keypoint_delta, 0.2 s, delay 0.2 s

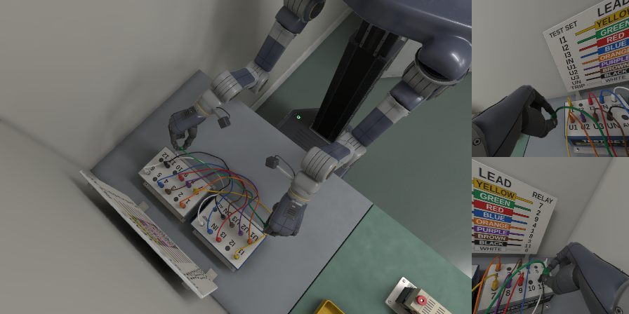R -210 868 348, -24 89 -38, -92 -33 -21, 0, tips 17 37 124, 16 57 126, 7 45 62, -10 43 56, -22 42 51. L 48 868 105, -32 94 -12, 33 23 91, 0, tips 14 -37 124, 16 -57 126, 7 -45 63, -10 -43 56, -22 -42 51. Base. Camera 1082, -4 94 34, 100 5 0

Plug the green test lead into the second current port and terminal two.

R450510456546483459544490460t504534483i507467482m500500500r500500500l501500500 L465514439453478545455483544t506466483i507533482r500501500l501500500 B500500500
